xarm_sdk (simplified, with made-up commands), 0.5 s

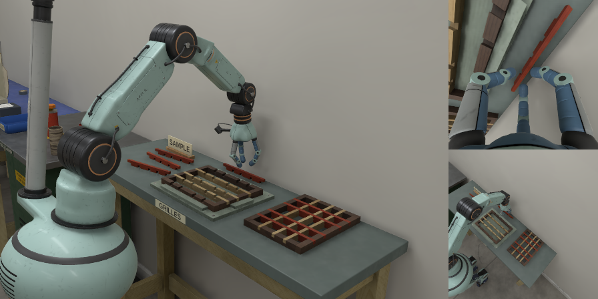R 575 61 65, 11 0 -99, 99 1 11, 30, tips 0 -23 146, 20 12 147, -20 12 147. Base. Camera -508 -1046 633, 63 71 -32, 75 -66 3
arm.set_servo_cartesian([575.3, 60.6, 65.5, 173.4, 0.2, 90.8])
arm.set_gripper_position(177)
arm.move_thumb(0.0, -22.7, 146.2)
arm.move_index(19.5, 11.6, 147.0)
arm.move_middle(-19.5, 11.9, 146.8)
base.move(0.0, 0.0, 0.0)

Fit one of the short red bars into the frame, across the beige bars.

arm.set_servo_cartesian([593.6, 63.1, 55.2, 171.0, 0.3, 91.0])
arm.set_gripper_position(175)
arm.move_thumb(0.0, -22.8, 146.2)
arm.move_index(20.0, 12.0, 146.6)
arm.move_middle(-19.3, 12.0, 146.8)
base.move(-0.1, -0.1, 0.0)
